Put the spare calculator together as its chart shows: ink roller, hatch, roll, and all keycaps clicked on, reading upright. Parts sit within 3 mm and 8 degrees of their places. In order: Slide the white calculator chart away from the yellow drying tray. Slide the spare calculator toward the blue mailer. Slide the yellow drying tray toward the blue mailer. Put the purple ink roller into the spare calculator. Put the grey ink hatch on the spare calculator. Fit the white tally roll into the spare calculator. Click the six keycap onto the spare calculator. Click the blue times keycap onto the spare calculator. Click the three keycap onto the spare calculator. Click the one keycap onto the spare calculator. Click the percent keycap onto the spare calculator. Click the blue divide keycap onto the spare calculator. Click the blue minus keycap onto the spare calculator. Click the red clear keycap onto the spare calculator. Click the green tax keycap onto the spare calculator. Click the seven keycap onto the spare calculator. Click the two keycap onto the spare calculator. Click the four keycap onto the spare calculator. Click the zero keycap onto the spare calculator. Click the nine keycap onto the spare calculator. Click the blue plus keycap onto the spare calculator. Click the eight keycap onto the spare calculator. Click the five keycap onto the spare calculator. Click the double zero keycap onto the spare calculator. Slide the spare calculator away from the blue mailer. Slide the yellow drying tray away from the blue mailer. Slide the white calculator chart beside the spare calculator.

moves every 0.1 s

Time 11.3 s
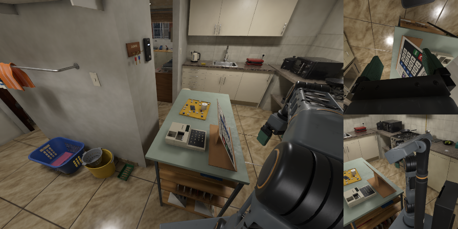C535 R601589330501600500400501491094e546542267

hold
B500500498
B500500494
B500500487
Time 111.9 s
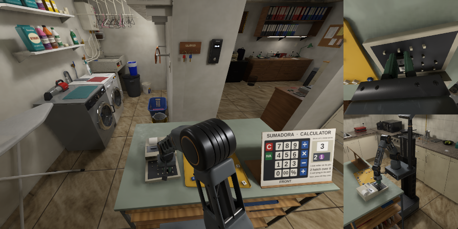C535 R494665347499600502401500485018e521553297

hold
hold
R500504500
R500499500
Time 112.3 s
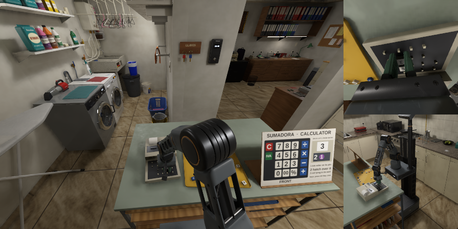C535 R494665347500600501401500485018e521553296

R500498500
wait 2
R500498500500500500510
R500498500500500500505
hold
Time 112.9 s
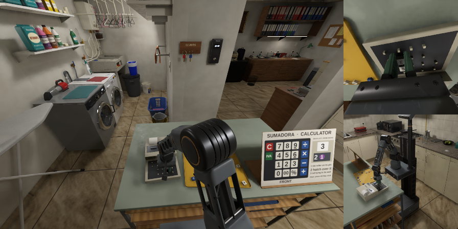C535 R494665347500600501401500486019e521553296

hold
hold
hold
R500499500
R500495500
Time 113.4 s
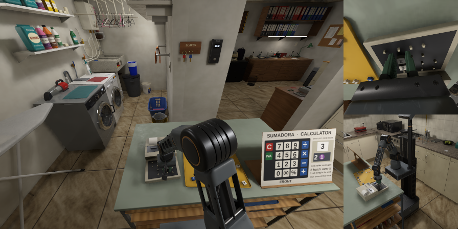C535 R494664347500600501401500485023e521553296

R509491499500501500500
R525488497500504500500
R545491495500507500500
R561497493500510500500
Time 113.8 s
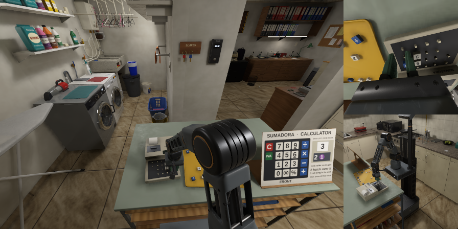C535 R504660346500600501400500491023e527549292

R569503492499511500500
R572507492499512499500
R568511492500511499500
R560513492500510499500
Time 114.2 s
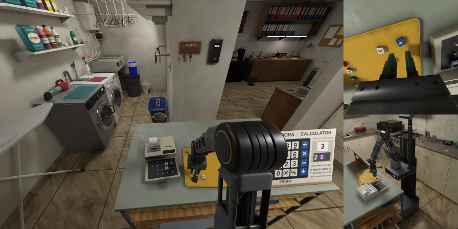C535 R537664342499600500400499509023e538547290

R545514494500507499500
R528513497500504499500
R514510498500502499500
hold
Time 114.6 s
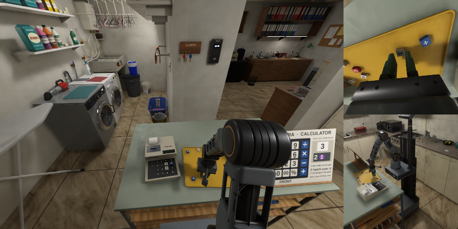C535 R548668340500600500401500515023e543549293

R501501500
hold
hold
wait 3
R500504500
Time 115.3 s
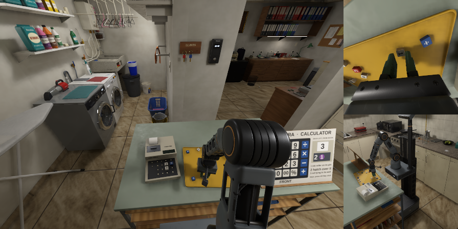C535 R548668341500600500401500515023e543549293

R499508500500499500500
R499509500
R499507500
R500504500
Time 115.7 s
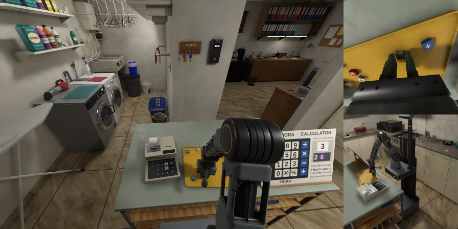C535 R547672341500600500401500514023e543550296

hold
hold
hold
R500500500500500500477
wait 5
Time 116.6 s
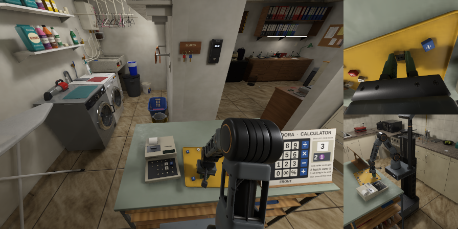C535 R547672341500600500401500514019e543550296

hold
hold
R500498500
R500493500
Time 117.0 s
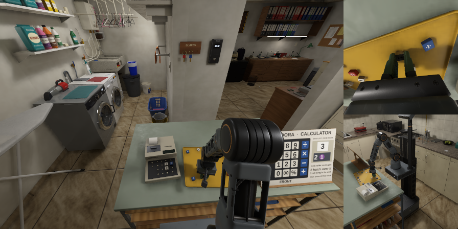C535 R547671341500600500401500514018e543550296

R494486500500503500500
R483478501500510500500
R465475504500519500500
R447477506500529500500
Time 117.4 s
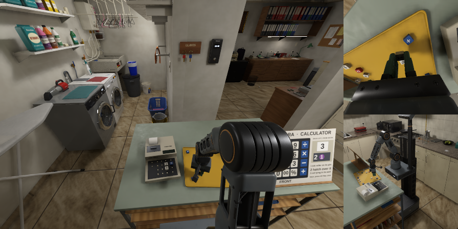C535 R540663341500600501404500529018e540547289

R435484507499536500500
R431489507499540500500
R430494507500540501500
R429497507501540501500
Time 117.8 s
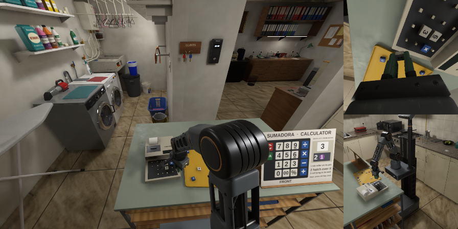C535 R507658345501600500440500580018e530548289

R433502506500538501500
R441505505500534501500
R455508505500526501500
R472509503500516500500
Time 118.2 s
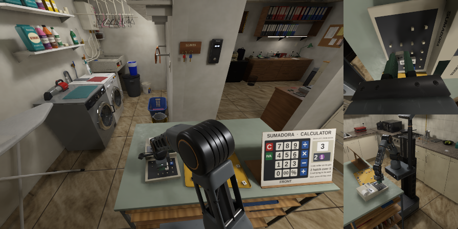C535 R485660347500600500481500598018e519552294

R486508502500508500500
R495504501
hold
hold
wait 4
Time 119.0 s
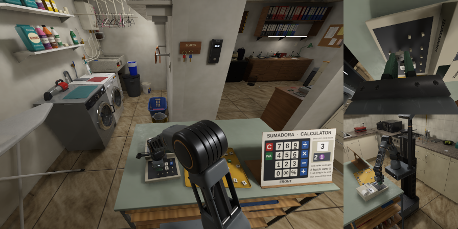C535 R483661347500600500485500599018e517554296

R499502500
R499505499
R500508499
R500509500
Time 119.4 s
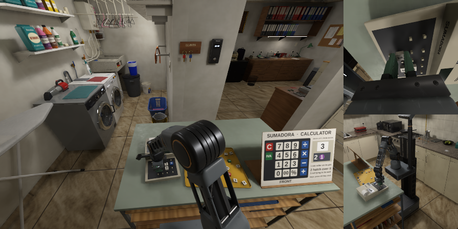C535 R482664347500600500485500599018e516555297

R500509501
R500509500
R500508500500501500500
hold
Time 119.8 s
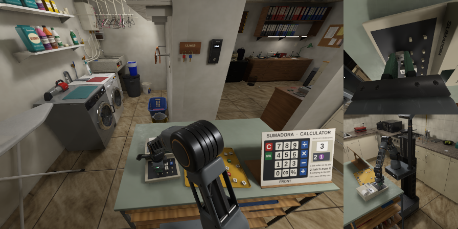C535 R482665347500600500485500599018e515555298

hold
R500504500
R500499501
hold
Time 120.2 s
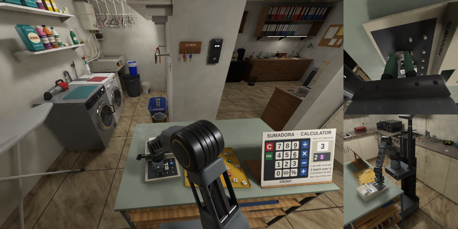C535 R482664347500600500485500599018e516555297

R500498501
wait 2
R500498501500500500510
R500498501500500500505
hold
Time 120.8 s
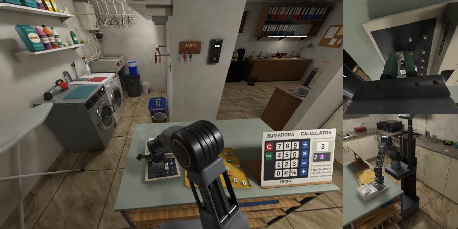C535 R482664347500600500485500599025e516555297

hold
R500498500
R500495500
R507489500
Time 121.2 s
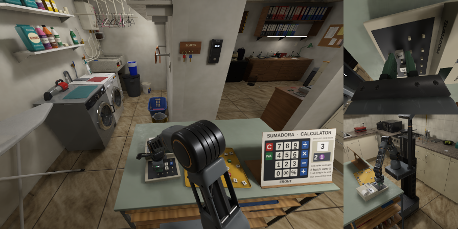C535 R483663347500600500485500599023e516555297

R519484501500502500500
R536485503500505500500
R552490505500506500500
R562497505500507500500
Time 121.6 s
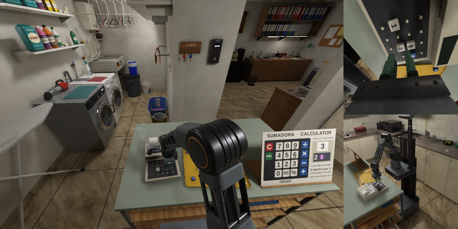C535 R500657348500600500492500600023e524550293

R566502505500508500500
R566507505500508500500
R566512505500508499500
R560515505500507499500
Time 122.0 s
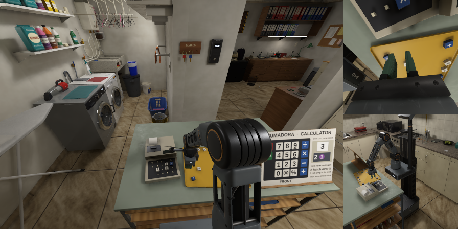C535 R528661351499600500504500600023e535549293

R550518504500506499500
R536518503500504499500
R521516501500502499500
R509511501
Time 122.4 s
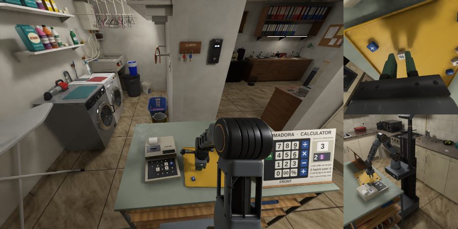C535 R541668352500600500509500600023e541552299

hold
R500501500
hold
hold
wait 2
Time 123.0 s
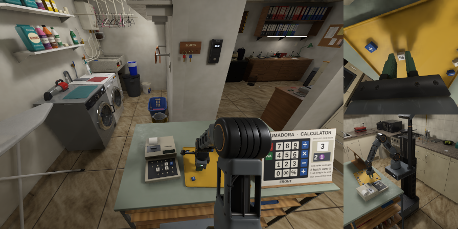C535 R542668352500600500509500600023e541552300

hold
R500502501500493500500
R500504501500487500500
R500505500500490500500
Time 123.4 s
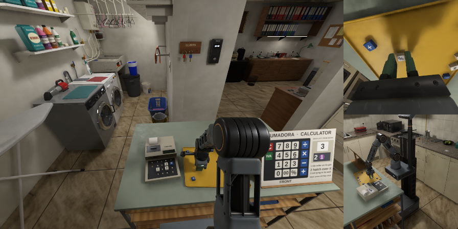C535 R542669352500600500498500600023e541553300

R500505500
R500506500
R500506500
R500504500
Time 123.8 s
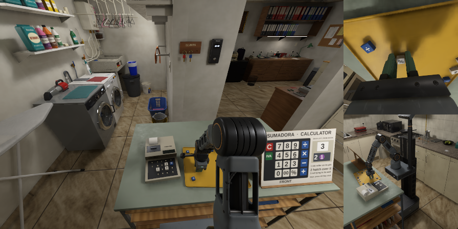C535 R541672352500600500497500600023e541554302

hold
hold
hold
R500500500500500500477
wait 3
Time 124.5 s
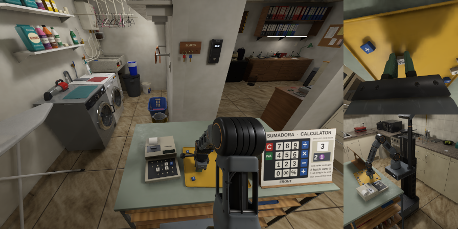C535 R541672352500600500497500600019e541554303

hold
hold
R500498500
R500493500
R495485499500495500500
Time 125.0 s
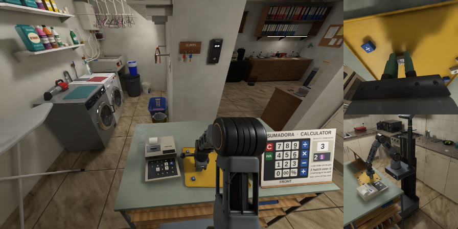C535 R541671352500600500497500600018e541553302

R486477496500485500500
R473474493500472500500
R461478491500460501500
R454484490500452501500
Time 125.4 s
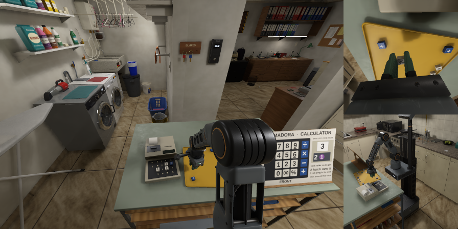C535 R531661349500600501459500591018e537549293

R452490488499449501500
R451494488499449501500
R451497488500449501500
R454501489500452501500
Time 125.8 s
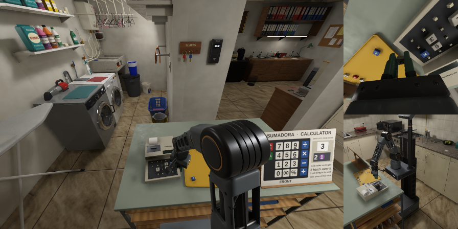C535 R510658344500600500408500538018e530548289

R458504490500457501500
R467507493499466501500
R479509495500478500500
R490508498500489500500
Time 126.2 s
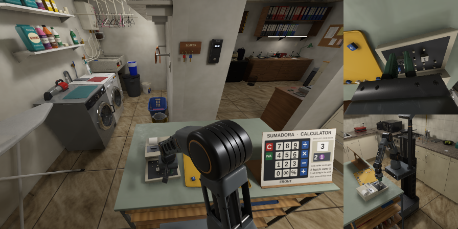C535 R496660341500600500401500489018e524549290

R497504499500496501500
hold
R500500500500500500500
hold
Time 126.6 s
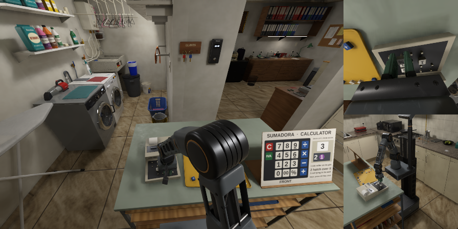C535 R495661340500600500401500485018e523550291

hold
hold
hold
R500503500501500500500
R500506500502500500500
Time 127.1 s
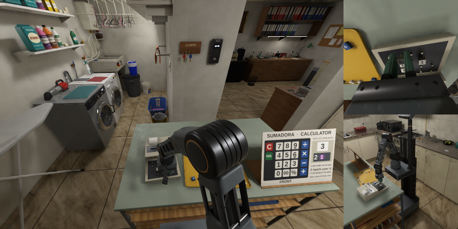C535 R495662341500600501401500485018e523550291

R500509500
R500509500
R500510500
R500509500
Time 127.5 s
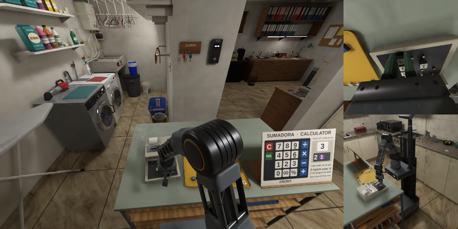C535 R495665341500600502401500485018e522551293

R500509501
hold
hold
R500504500
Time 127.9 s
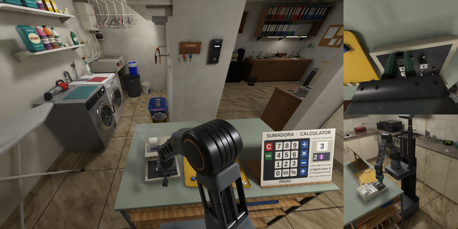C535 R495665341500600502401500485018e522551293

R500499500
R500498500
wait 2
R500498500500500500510
R500498500500500500505
hold
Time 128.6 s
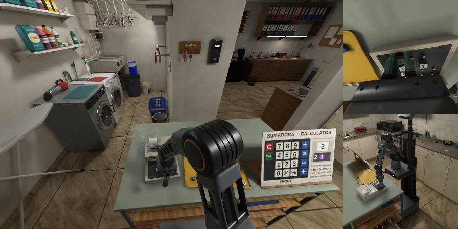C535 R495665340500600502401500485018e522551292

hold
hold
hold
R500498500
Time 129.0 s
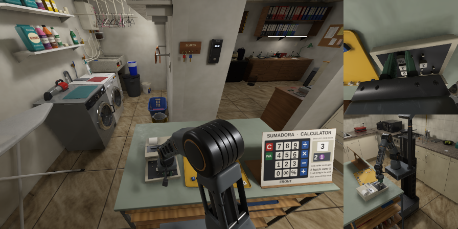C535 R495664340500600502401500485023e522550292

R500495500
R505489500500505500500
R513484499500514500500
R524484498500525500500
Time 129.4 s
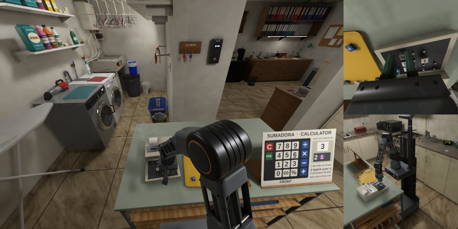C535 R497660340500600502400500494023e525548289

R534490497499535500500
R540498497499542500500
R542503497500545500500
R542507497500545500500
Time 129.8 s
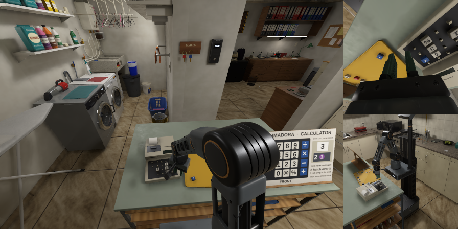C535 R513658339500600501414499551023e532546285

R542510496499544500500
R539514497499541499500
R533518497500535499500
R523518498500525500500
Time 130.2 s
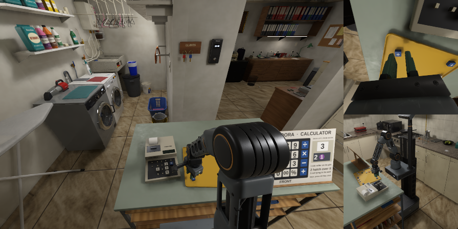C535 R530664338500600500458500591023e537546287

R513516498500514500500
R506510500500506499500
R502505500
hold
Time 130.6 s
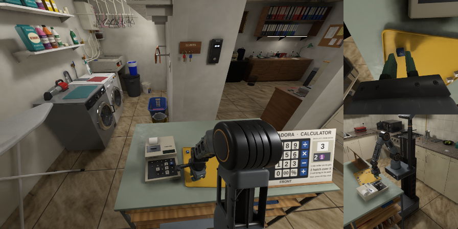C535 R534668337500600500471500596023e538548291

hold
hold
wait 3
R499503500500501500500
R499507501500502500500
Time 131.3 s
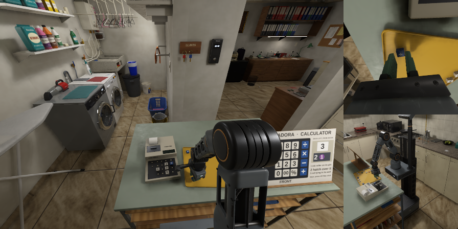C535 R533669337500600500471500596023e537548292

R500509501
R500508500
hold
R500501500
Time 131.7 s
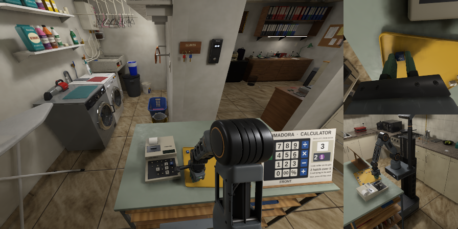C535 R533672337500600500472500596023e537550295

hold
hold
R500500500500500500477
hold
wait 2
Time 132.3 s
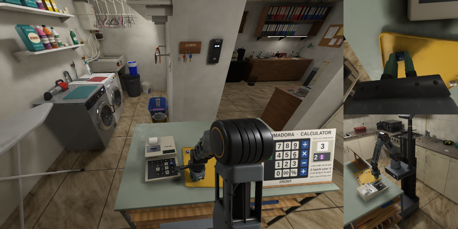C535 R533672338500600500472500596018e537550295

R500499500
R500496500
R499490500500499500500
R494482504500493500500
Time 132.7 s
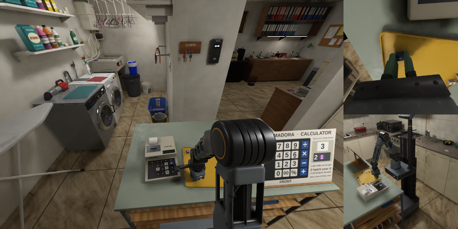C535 R533670337500600500471500596018e537549293

R488476510500485500500
R477476519500472500500
R468480526500461501500
R464487529500455501500
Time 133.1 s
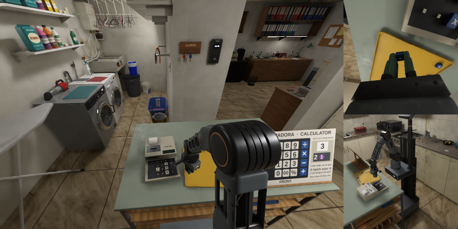C535 R524660345500600500437500578018e535547290

R464492529500455501500
R463496529500455500500
R464499528500456500500
R468503525500461501500
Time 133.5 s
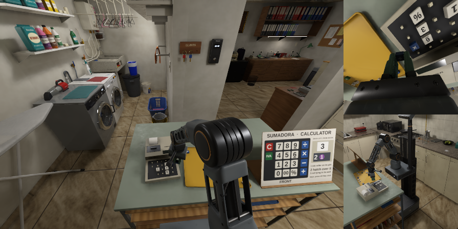C535 R508658357501600500402501521018e528552297

R474506521500467501500
R483508514500478501500
R491508508500488501500
R496505503501495500500
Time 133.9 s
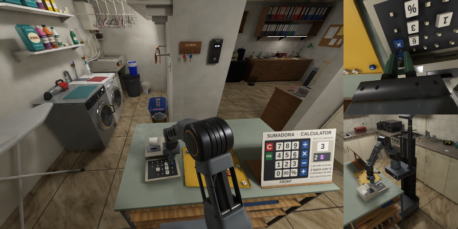C535 R500661364500600499401500486018e524557304

hold
R500500500500500500500
R501500500
hold
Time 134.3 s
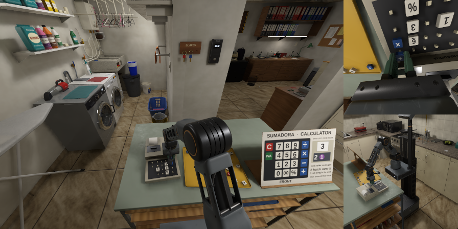C535 R500661364500600500401500485018e523557304

hold
hold
R500503500
R500505500
R500508499
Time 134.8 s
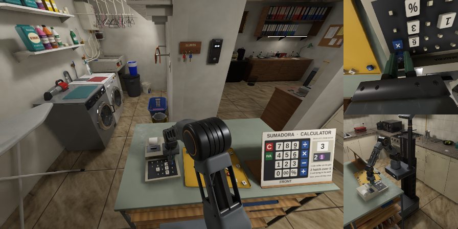C535 R500663364500600500401500485018e523558305

R501509499501500500500
R501509500
R500509500
R501509500
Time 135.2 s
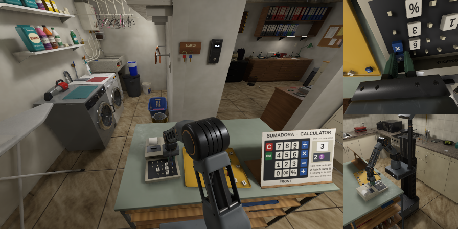C535 R500665364500600501401500485018e522558306

hold
hold
R500504500
R500499500
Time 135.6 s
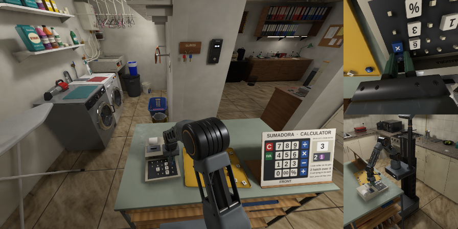C535 R500665364500600501401500485018e523558305

R500498500
hold
hold
R500498500499500500510
R500498500500500500505
